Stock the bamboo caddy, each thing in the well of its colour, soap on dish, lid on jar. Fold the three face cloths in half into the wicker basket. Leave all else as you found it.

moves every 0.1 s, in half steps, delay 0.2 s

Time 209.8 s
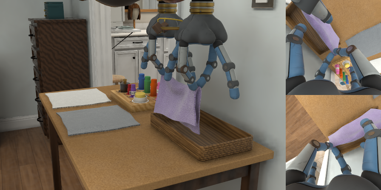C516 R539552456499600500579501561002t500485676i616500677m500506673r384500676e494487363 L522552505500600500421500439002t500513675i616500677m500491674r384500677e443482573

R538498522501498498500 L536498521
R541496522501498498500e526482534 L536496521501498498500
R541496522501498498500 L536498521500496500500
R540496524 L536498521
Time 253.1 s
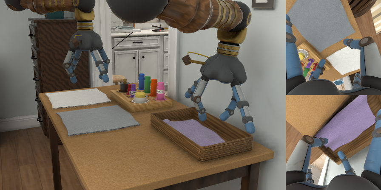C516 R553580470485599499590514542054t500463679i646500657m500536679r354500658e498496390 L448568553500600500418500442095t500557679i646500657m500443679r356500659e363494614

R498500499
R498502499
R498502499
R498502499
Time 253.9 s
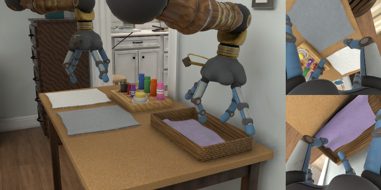C516 R553581470485599499590514542054t500463679i646500657m500537679r354500657e498496390 L448568553500600500418500442095t500557679i646500657m500443679r356500659e363494614

R498502499
hold
R497500498
R497502498
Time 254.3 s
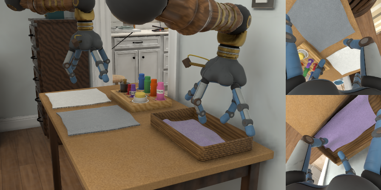C516 R553582470485599499590514542054t500463679i646500657m500537679r354500657e498496390 L448568553500600500418500442095t500557679i646500657m500443679r356500659e363494614

R498502499
hold
R498500499
R498502499
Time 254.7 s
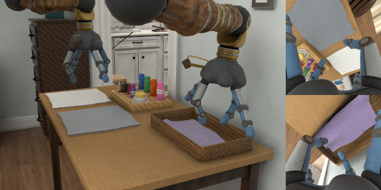C516 R553582470485599499590514542054t500463679i646500657m500537679r354500657e497497390 L448568553500600500418500442095t500557679i646500657m500443679r356500659e363494614

R498502499
hold
R498500499
R497502498
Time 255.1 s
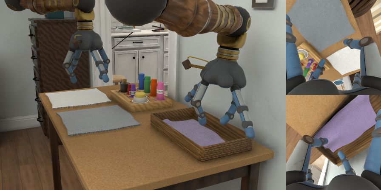C516 R553583470485599499590514542054t500463679i646500657m500537679r354500657e497497391 L448568553500600500418500442095t500557679i646500657m500443679r356500659e363494614

R497502498
R499502497
hold
R498500499
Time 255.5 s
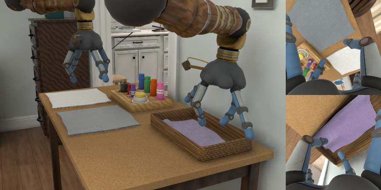C516 R553584470485599499590514542054t500463679i646500657m500537679r354500657e497497391 L448568553500600500418500442095t500557679i646500657m500443679r356500659e363494614

R498502499
R498504499
R498506499
R497506498
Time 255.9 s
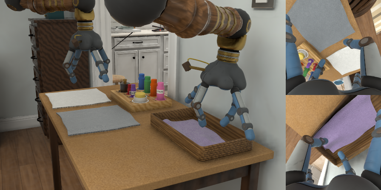C516 R553585470485599499590514542054t500463679i646500657m500537679r354500657e497497391 L448568553500600500418500442095t500557679i646500657m500443679r356500659e363494614

R496508499
R497510501
R498510499
R498508499
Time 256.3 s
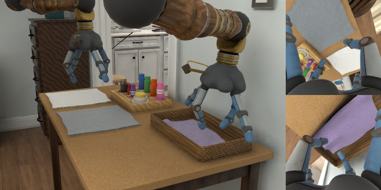C516 R553587470485599499590514542054t500463679i646500657m500537679r354500657e497498392 L448568553500600500418500442095t500557679i646500657m500443679r356500659e363494614

R498508499
R498508499
R498508499
R498506499
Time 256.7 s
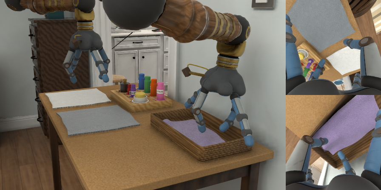C516 R553589470485599499590514542054t500463679i646500657m500537679r354500657e496499392 L448568553500600500418500442095t500557679i646500657m500443679r356500659e363494614

R498506499
R498504499
R498504499
R498504499
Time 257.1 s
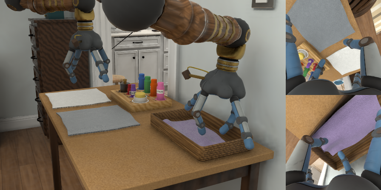C516 R553591470485599499590514542054t500463679i646500657m500537679r354500657e496499393 L448569553500600500418500442095t500557679i646500657m500443679r356500659e363494614

hold
R498500499
R498500499
hold
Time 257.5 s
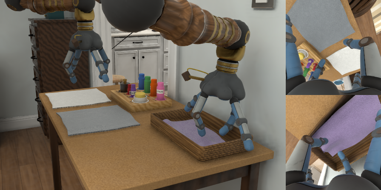C516 R553591470485599499590514542054t500463679i646500657m500537679r354500657e496500393 L448568553500600500418500442095t500557679i646500657m500443679r356500659e363494614

R498500499
hold
hold
hold
R497500498
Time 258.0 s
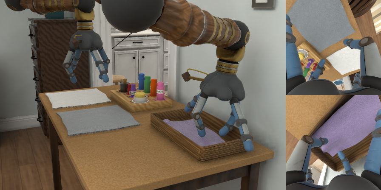C516 R553592470485599499590514542054t500463679i646500657m500537679r354500657e496500394 L448569553500600500418500442095t500557679i646500657m500443679r356500659e363494614

R495506497e506496506
R495510497
R498508496
R497508498
R496508499
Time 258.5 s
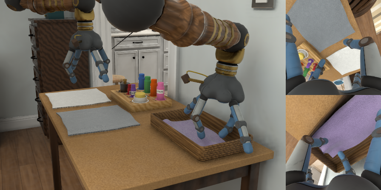C516 R552594470485599499590514542054t500463679i646500657m500537679r354500657e496500393 L448568553500600500418500442095t500557679i646500657m500443679r356500659e363494614

R496508499
R498508499
R498506499
R498504499
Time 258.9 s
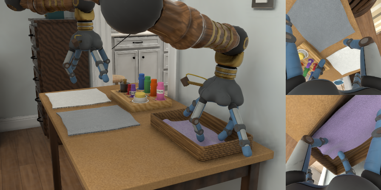C516 R552596470485599499590514542054t500463679i646500657m500537679r354500657e495501394 L448568553500600500418500442095t500557679i646500657m500443679r356500659e363494614

R499504497
hold
R497502498
hold
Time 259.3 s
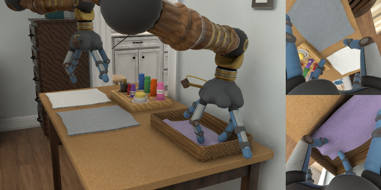C516 R552597470485599499590514542053t500463679i646500657m501536678r354500657e495501394 L448568553500600500418500442095t500557679i646500657m500443679r356500659e363494614

Rm499502501
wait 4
Rt500504500m499498501
R498502499t500505500m499497501
Rm500496500
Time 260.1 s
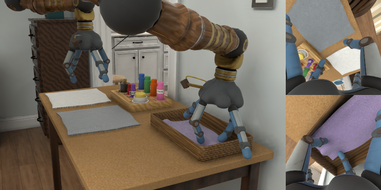C516 R552597470486599499590513542053t500464679i646500657m500536678r354500657e495501394 L448569553500600500418500442095t500557679i646500657m500443679r356500659e363494614

Rt500505500m500496500
Rt500505500m500496500
Rm500497501
Rt500505500m500497501
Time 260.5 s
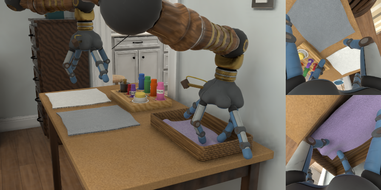C516 R552597470485599499590514542040t500470679i646500657m500530678r354500657e495501394 L448569553500600500418500442095t500557679i646500657m500443679r356500659e363494614

Rt500505500m500497501
Rt500505500m500496501
Rt500505500m500496500
Rt500505500m500496500
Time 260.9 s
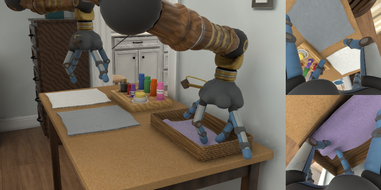C516 R552597470485599499590514542030t500476679i646500657m500525679r354500657e495501395 L448568553500600500418500442095t500557679i646500657m500443679r356500659e363494614

Rt500505500m500496500
Rt500505500m500496501
Rt500505500m500496501
Rt500505500m500496501
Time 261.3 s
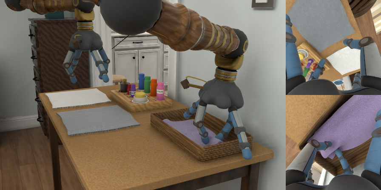C516 R552597470485599499590514542020t500481679i646500657m500520678r354500657e495501395 L448568553500600500418500442095t500557679i646500657m500443679r356500659e363494614

Rt500506500m500495500
Rt500506500m500495500
Rt500506499m500494499
Rt500507499m500494500
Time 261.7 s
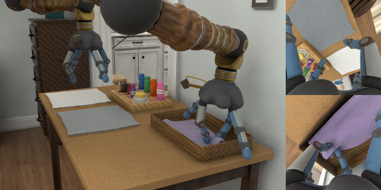C516 R552597470485599499590514542009t500487680i646500657m500515679r354500657e495501395 L448568553500600500418500442095t500557679i646500657m500443679r356500659e363494614

Rt500503498m500496499
Rt500509495i498500501m500491495r501500501
Rt500515492i493500506m500482490r507500506
Rt500520489i492500506m500476485
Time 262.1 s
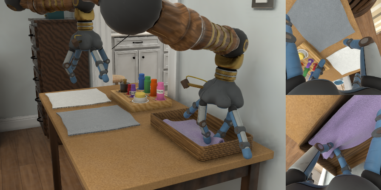C516 R552597470485599499590514542007t500487681i645500658m500513680r354500657e495501395 L448568553500600500418500442095t500557679i646500657m500443679r356500659e363494614

Ri492500506r508500506
Rt500519489i492500506r508500506
Ri492500505r508500506
R498502499i492500505r508500505
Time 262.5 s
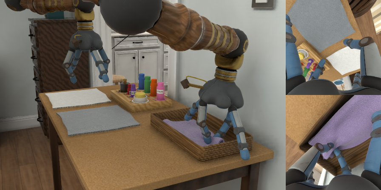C516 R552597470485599499590514542004t500489680i636500665m500512679r363500665e495501395 L448568553500600500418500442095t500557679i646500657m500443679r356500659e363494614

Ri492500505r508500505
Ri493500504r508500505
R501502498i493500504r508500505
Ri493500504r509500505
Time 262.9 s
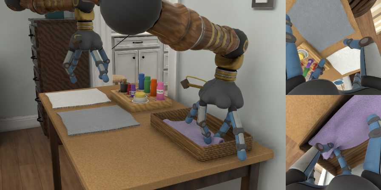C516 R552597470485599499590514542004t500489680i627500671m500513679r372500671e495501395 L448568553500600500418500442095t500557679i646500657m500443679r356500659e363494614

Ri494500503
R500504500i495500503r505500502
Ri495500503r504500502
Ri496500503r504500501
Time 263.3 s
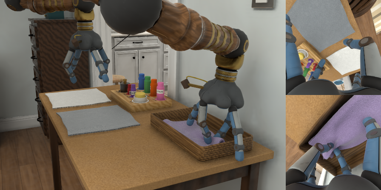C516 R552597470485599499590514542004t500489681i620500674m500512679r381500676e495501395 L448568553500600500418500442095t500557679i646500657m500443679r356500659e363494614

hold
hold
R500504500
hold
R501506498
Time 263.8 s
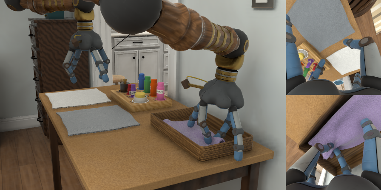C516 R552597470485599499590514542004t500489681i616500677m500512679r385500677e495501395 L448568553500600500418500442095t500557679i646500657m500443679r356500659e363494614

hold
hold
hold
R500506500
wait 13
R500506500
R502506501501500498500
R505504503501500496500
R506504506502500494500
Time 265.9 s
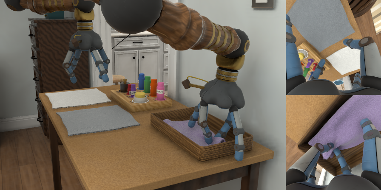C516 R553598470485599499590514542004t500489680i616500677m500512679r385500677e495501396 L448568553500600500418500442095t500557679i646500657m500443679r356500659e363494614

R506504506503500495500
R506504506503500495500
R506504506503500495500
R506504506503500495500
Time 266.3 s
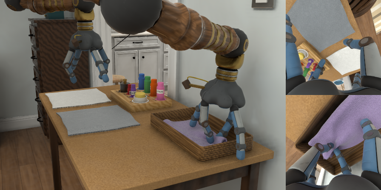C516 R555597471489599500590510542004t500489680i616500677m500512679r385500677e495501396 L448568553500600500418500442095t500557679i646500657m500443679r356500659e363494614

R506504506503500495500
R507504507502500494500
R507504507502500494500
R506504506
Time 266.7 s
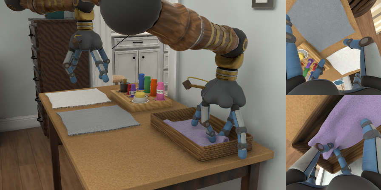C516 R556597473492600502591507542004t500489680i616500677m500513679r385500677e495501396 L448568553500600500418500442095t500557679i646500657m500443679r356500659e363494614

R504504505502500497500
R502504504502500497500
R501504503502500497500
hold
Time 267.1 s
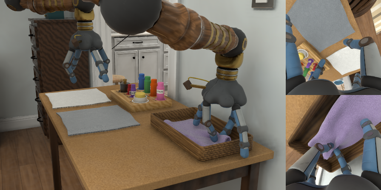C516 R558597474494600502591505542004t500489680i616500677m500513679r385500677e495501396 L448568554500600500418500442095t500557679i646500657m500443679r356500659e363494614

hold
R500502500
R498500499
R497496501
R496490499
R495484497499500497500
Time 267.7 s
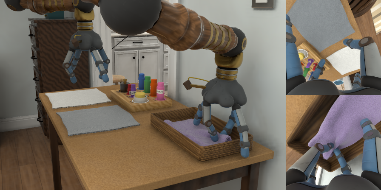C516 R558597474495600503591504542004t500489680i616500677m500513679r385500677e495501395 L448569554500600500418500442095t500557679i646500657m500443679r356500659e363494614

R495480497e506490494
R494480498499500497500
R491480499
R491480499498500499500
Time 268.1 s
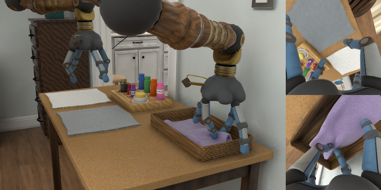C516 R557594474496600503591502542004t500489680i616500677m500513679r385500677e495500393 L448568553500600500418500442095t500557679i646500657m500443679r356500659e363494614

R492480497
R489480495499500497500
R488480497
R487482498498500499500
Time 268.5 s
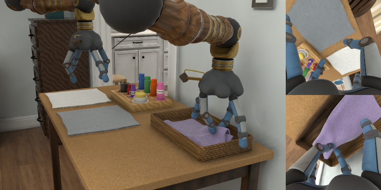C516 R556590474497600502591502542004t500489680i616500677m500513679r385500677e495500390 L448568554500600500418500442095t500557679i646500657m500443679r356500659e363494614

R486484496498500499500
R484486495
R484486495498500499500
R485488497
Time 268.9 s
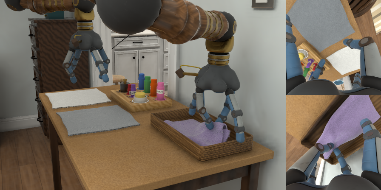C516 R553586473499600501591500542004t500489680i616500677m500513679r385500677e494500387 L448568553500600500418500442095t500557679i646500657m500443679r356500659e363494614

R489490498
R492494497500500500500
R495496497
hold
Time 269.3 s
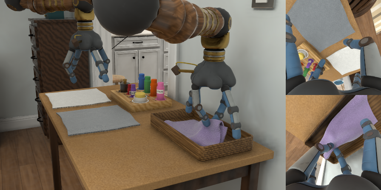C516 R550584473500600500591500542004t500489680i616500677m500513679r385500677e493501386 L448568553500600500418500442095t500557679i646500657m500443679r356500659e363494614

hold
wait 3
R500500500
R502502501
R504504501
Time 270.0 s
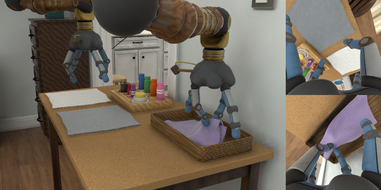C516 R550584473500600500591500542004t500489680i616500677m500513679r385500677e493501386 L448568553500600500418500442095t500557679i646500657m500443679r356500659e363494614

R506506499
R506508499502500501500
R504508501501500503500e510492514
R506506502
